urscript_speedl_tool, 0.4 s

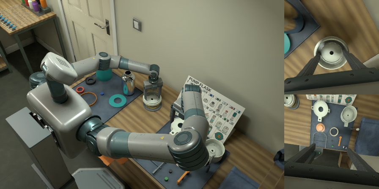R 216 1004 701, 0 100 0, 73 0 -69, 128. L 92 1328 1202, 0 100 1, 96 0 29, 93. Base. Camera 1393, 1 73 68, 100 -1 0

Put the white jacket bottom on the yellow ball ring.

speedl(in_tool([0.000, 0.000, 0.000, 0.00, 0.00, 0.00]), a=5) # right
rq_move(0) # right
speedl(in_tool([-0.017, 0.000, 0.031, 0.00, 0.00, 0.00]), a=5) # left
rq_move(52) # left
set_base([0.000, 0.000, 0.000])
